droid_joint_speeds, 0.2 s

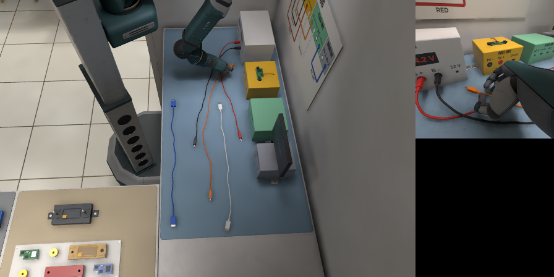R joints 29 86 126 -84 54, 396 -142 28, 60 23 -77, 36 -93 0, 8, tips 18 31 107, 18 63 108, 6 44 74. Torso joints 847. Base. Camera -171 -873 1076, 26 39 -88, 85 -53 1

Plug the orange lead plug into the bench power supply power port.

[-0.06, 0.06, -0.31, 0.25, 0.01, 0.92, 0.000, 0.000, 0.000, 0.000, 0.000, 0.000, 0.000, 0.000, 0.000, 0.000, 0.000, 0.000, 0.00]
